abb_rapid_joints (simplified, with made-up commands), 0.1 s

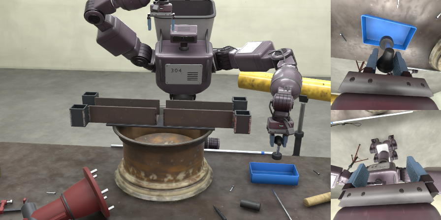R joints 157 69 -82 107 -39 105 -102, 446 -110 1372, 0 0 -100, 0 -100 0, 94. L joints 111 65 -103 65 -68 73 -165, 793 375 964, 0 -1 -100, -7 -100 1, 37. Torso joints 161. Camera 2212 -42 1658, -93 -3 -36, -3 100 0
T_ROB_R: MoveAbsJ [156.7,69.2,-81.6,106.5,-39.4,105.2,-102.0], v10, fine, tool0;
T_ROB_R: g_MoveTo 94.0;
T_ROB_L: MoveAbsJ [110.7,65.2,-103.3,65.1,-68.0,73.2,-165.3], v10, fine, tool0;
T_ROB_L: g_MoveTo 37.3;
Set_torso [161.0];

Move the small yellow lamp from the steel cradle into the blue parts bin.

T_ROB_R: MoveAbsJ [156.7,69.3,-81.6,106.6,-39.3,105.2,-102.0], v10, fine, tool0;
T_ROB_L: MoveAbsJ [106.6,63.6,-103.0,64.4,-69.0,69.5,-165.2], v300, fine, tool0;
T_ROB_L: g_MoveTo 28.9;
